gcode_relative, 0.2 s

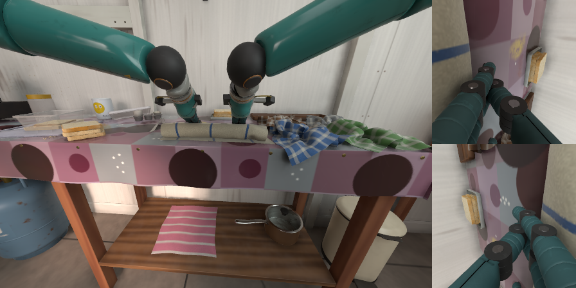R 679 -17 856, 85 0 -52, -52 -1 -85, 0, tips 0 24 142, 12 19 157, -12 17 156. L 678 129 854, 85 -1 -53, 53 -1 85, 0, tips 0 -21 144, 12 -19 157, -12 -15 157. Base. Head 6 20. Camera 187 9 938, 93 9 -35, 10 -100 0

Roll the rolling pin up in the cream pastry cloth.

T1 G91 G1 X-2.6 Y-0.3 Z0.0
T1 M100 (thumb) 0.0 -1.1 0.7
T1 M100 (index) 0.0 2.8 1.6
T1 M100 (middle) 0.0 -1.1 0.3
T2 G91 G1 X-3.2 Y0.2 Z0.2
T2 M100 (thumb) 0.0 -0.1 -1.1
T2 M100 (index) 0.0 -2.5 0.7
T2 M100 (middle) 0.0 2.5 -0.3
